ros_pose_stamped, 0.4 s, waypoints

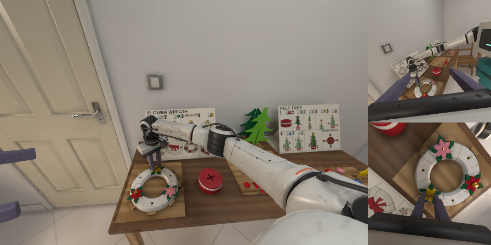R 606 -209 829, 0 0 -100, -10 100 0, 25. L 437 97 1164, 3 -96 -28, -100 -2 -3, 128. Base. Head -36 30. Camera 143 -53 1365, 70 -51 -50, -59 -81 0
right_pose: {position: {x: 0.6062, y: -0.2085, z: 0.8288}, orientation: {x: -0.048, y: 0.999, z: 0.001, w: 0.001}}
right_gripper: {position: 0.0249}
left_pose: {position: {x: 0.4374, y: 0.0974, z: 1.1642}, orientation: {x: 0.566, y: -0.566, z: 0.435, w: 0.412}}
left_gripper: {position: 0.1280}
base: {forward: 0.0000, left: 0.0000, turn_left: 0.000}
head: {pan: -0.627, tilt: 0.525}

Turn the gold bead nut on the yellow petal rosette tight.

right_pose: {position: {x: 0.6056, y: -0.2083, z: 0.8283}, orientation: {x: -0.039, y: 0.999, z: 0.001, w: 0.001}}
right_gripper: {position: 0.0129}
left_pose: {position: {x: 0.4372, y: 0.0979, z: 1.1649}, orientation: {x: 0.566, y: -0.566, z: 0.435, w: 0.412}}
base: {forward: -0.0002, left: 0.0001, turn_left: 0.000}
head: {pan: -0.625, tilt: 0.526}
